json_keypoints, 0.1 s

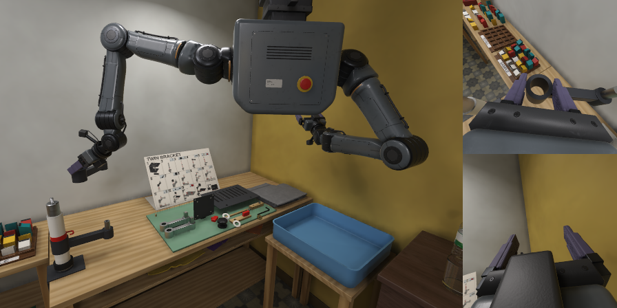R 376 -237 1286, 92 8 39, 6 -100 6, 94. L 70 765 1082, 14 80 -58, 98 -18 -1, 52. Base. Camera -833 189 1394, 96 -3 -26, -3 -100 2
{"right": {"points": [266.1, -246.5, 1239.7, 372.9, -180.3, 1283.0, 379.6, -293.9, 1289.8]}, "left": {"points": [53.0, 668.8, 1151.6, 105.0, 758.9, 1081.9, 34.6, 771.6, 1082.4]}, "base": [0.0, 0.0, 0.000]}

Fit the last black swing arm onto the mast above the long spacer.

{"right": {"points": [266.2, -246.2, 1239.7, 373.0, -180.1, 1283.1, 379.7, -293.7, 1289.8]}, "left": {"points": [37.0, 698.3, 1171.9, 68.5, 796.2, 1102.9, 7.0, 796.7, 1103.0]}, "base": [0.1, 0.0, 0.000]}
